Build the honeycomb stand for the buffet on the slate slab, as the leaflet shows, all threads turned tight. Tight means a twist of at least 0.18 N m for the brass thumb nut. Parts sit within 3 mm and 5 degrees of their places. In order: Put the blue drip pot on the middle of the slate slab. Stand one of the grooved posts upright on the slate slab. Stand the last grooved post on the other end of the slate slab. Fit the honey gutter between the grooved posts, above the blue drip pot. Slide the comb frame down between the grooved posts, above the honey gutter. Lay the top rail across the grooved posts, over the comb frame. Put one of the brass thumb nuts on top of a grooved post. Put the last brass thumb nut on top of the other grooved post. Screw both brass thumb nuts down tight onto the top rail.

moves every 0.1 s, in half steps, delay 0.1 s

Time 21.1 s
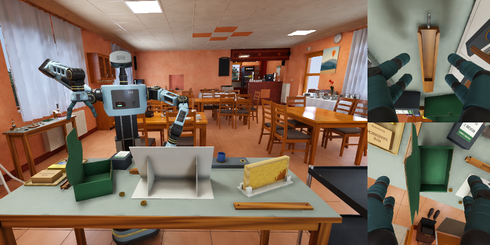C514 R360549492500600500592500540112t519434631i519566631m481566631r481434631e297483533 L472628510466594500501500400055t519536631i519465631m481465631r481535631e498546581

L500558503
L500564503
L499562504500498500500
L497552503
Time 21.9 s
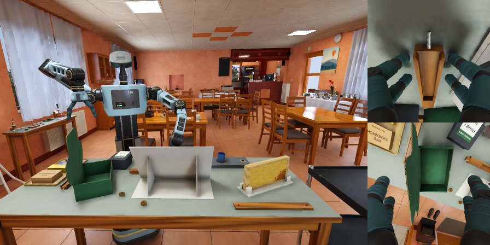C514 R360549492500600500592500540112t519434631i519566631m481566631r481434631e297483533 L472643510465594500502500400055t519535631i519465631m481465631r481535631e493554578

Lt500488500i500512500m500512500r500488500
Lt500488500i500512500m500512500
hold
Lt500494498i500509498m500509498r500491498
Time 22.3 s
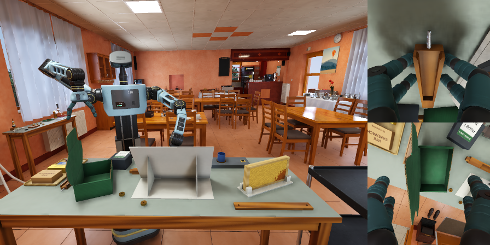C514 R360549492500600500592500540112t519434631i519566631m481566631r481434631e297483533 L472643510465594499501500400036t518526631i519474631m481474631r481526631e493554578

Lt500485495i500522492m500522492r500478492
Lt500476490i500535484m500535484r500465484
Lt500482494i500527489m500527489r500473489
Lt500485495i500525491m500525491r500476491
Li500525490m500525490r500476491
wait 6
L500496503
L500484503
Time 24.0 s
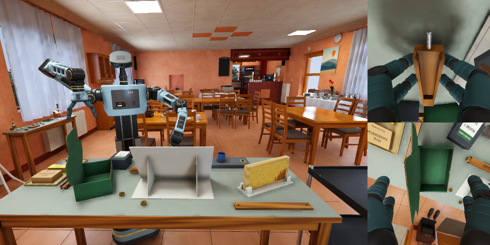C514 R360549492500600500592500540112t519434631i519566631m481566631r481434631e297483533 L472638510466594499501500400032t518524630i519476630m481476630r481524630e495552579

L500452503t500481493i500530487m500531487r500470487
L499468501t500479492i500533484m500534484r500467484
Lt500478492i500535483m500535483r500465483
hold
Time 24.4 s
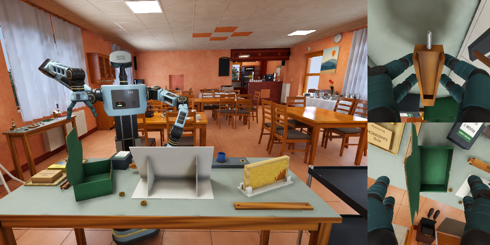C514 R360549492500600500592500540112t519434631i519566631m481566631r481434631e297483533 L472631510466594499502500400031t518524630i519476630m481476630r481524630e497546580

hold
hold
L500478503
L504458504500500500500
L521428506500500494500
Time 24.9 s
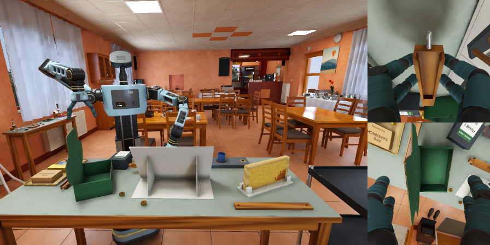C514 R360549492500600500592500540112t519434631i519566631m481566631r481434631e297483533 L472628511466594500501500400031t518524630i519476630m481476630r481524630e498545581

L543406510500500486500
L574400518501500476500
L600402526501500467500
L618410529500500459500
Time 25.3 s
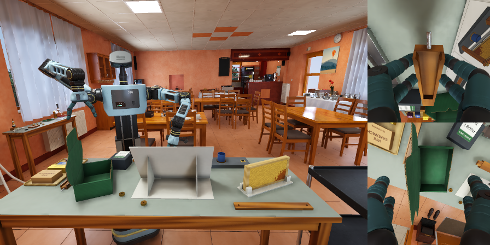C514 R360549492500600500592500540112t519434631i519566631m481566631r481434631e297483533 L480615512475597499501500400031t518524630i519476630m481476630r481524630e502539584

L628414530502502455500
L632416532500502453500
L634418530500500453500
L635418532502500452500
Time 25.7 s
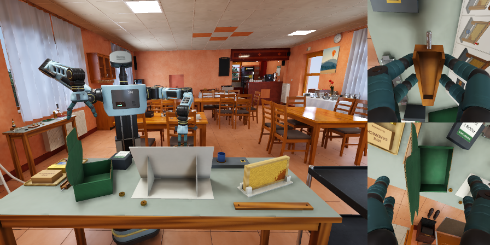C514 R361549492500600500592500540112t519434631i519566631m481566631r481434631e297483533 L501602517499600499501499400031t518524630i519476630m481476630r481524630e506530591

L634418533502500452500e508460527
L634418533502500452500
L632418532502500452500
L634418533502500452500
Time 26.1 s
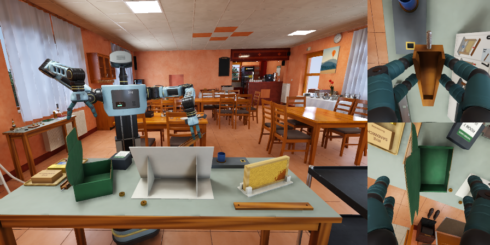C514 R361549492500600500592500540112t519434631i519566631m481566631r481434631e297483533 L524589522526597499501499400031t518524630i519476630m481476630r481524630e507524597

L634420530502500452500
L635420532502500452500
L635420532502500452500
L634420533500500450500
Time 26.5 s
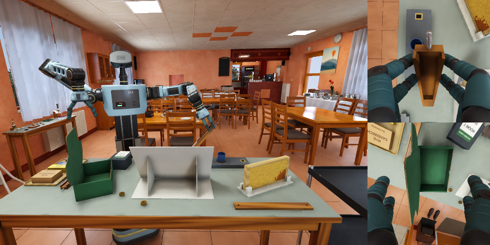C514 R361549492500600500592500540112t519434631i519566631m481566631r481434631e297483533 L547576526550586500500500400031t518524630i519476630m481476630r481524630e508521602

L634422533500500450500
L637432533501502449500
L640448533501502449500e500500506
L640482533500502448500e501510496
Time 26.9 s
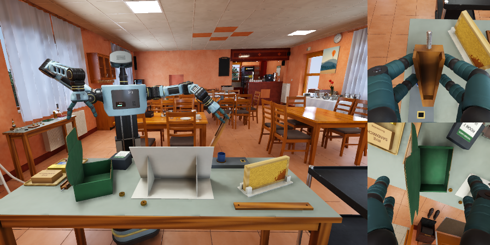C514 R361549492500600500592500540112t519434631i519566631m481566631r481434631e297483533 L570564531572570500500500400031t518524630i519476630m481476630r481524630e509520605

L635516532500502450500
L618548529500502456500
L598568524500502462500
L568576518499502472500
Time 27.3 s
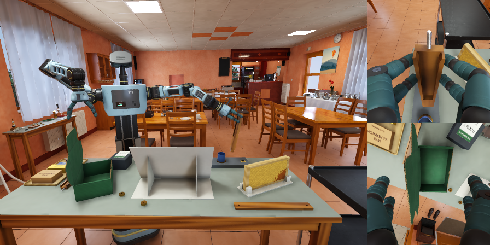C514 R361549492500600500592500540112t519434631i519566631m481566631r481434631e297483533 L592566536587549500500500400031t518524630i519476630m481476630r481524630e509522604

L543572513499502480500
L523560508
L511548505501502493500
L504530504
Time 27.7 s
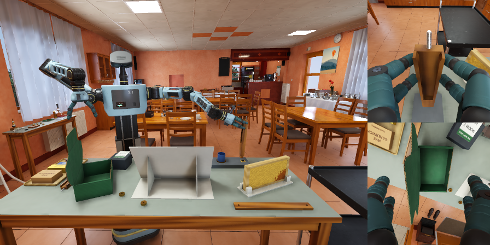C514 R361549492500600500592500540112t519434631i519566631m481566631r481434631e297483533 L600579538592539499500500400031t518524630i519476630m481476630r481524630e508530598

hold
L497504503
hold
hold
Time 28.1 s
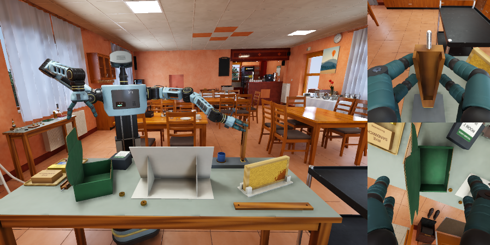C514 R361549492500600500592500540112t519434631i519566631m481566631r481434631e297483533 L600581538592539499499500400031t518524630i519476630m481476630r481524630e507531597

hold
hold
hold
L494496503
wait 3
L497498503498498496500t500479493m500535482
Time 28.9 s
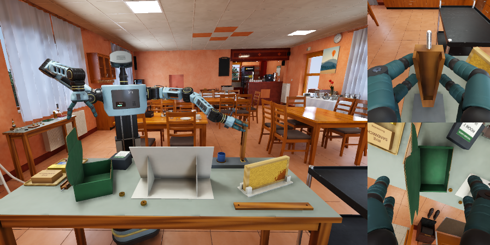C514 R361549492500600500592500540112t519434631i519566631m481566631r481434631e297483533 L600581538592539499499500400031t518524630i519476630m481476630r481524630e508531597

L499498501498498493500
L499500501
L497500500
L496502502
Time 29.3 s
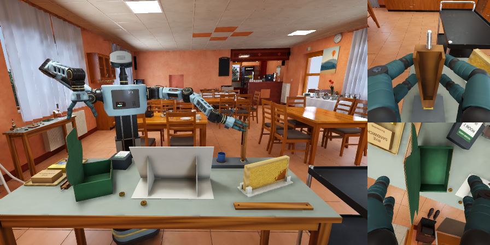C514 R361549492500600500592500540112t519434631i519566631m481566631r481434631e297483533 L600581538593536500500500400031t518524630i519476630m481476630r481524630e507532596

hold
hold
hold
L496498502
L496502502
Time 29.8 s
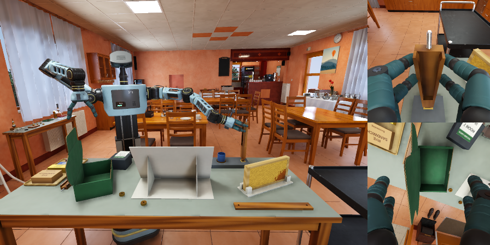C514 R361549492500600500592500540112t519434631i519566631m481566631r481434631e297483533 L600582538593536500500500400031t518524630i519476630m481476630r481524630e507532596

L499506501499500499500
L499510501
L497510503
L497510503
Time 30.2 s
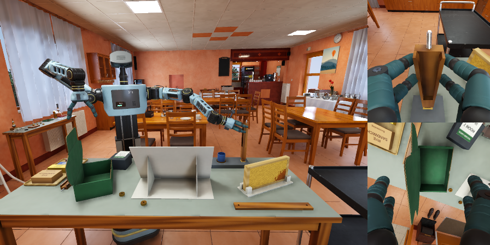C514 R361549492500600500592500540112t519434631i519566631m481566631r481434631e297483533 L600583538593536500500499400031t518524630i519476630m481476630r481524630e507533596

L496510502
L496510502
L496510502
L497510503
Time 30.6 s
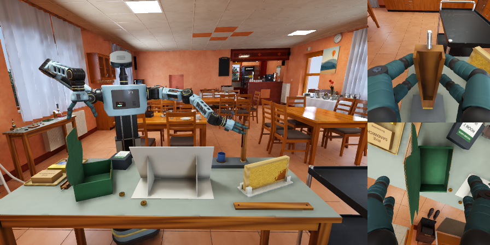C514 R361549492500600500592500540112t519434631i519566631m481566631r481434631e297483533 L600586538593536500500499400031t518524630i519476630m481476630r481524630e507535595

L497510503
L496510502
L496510502
hold
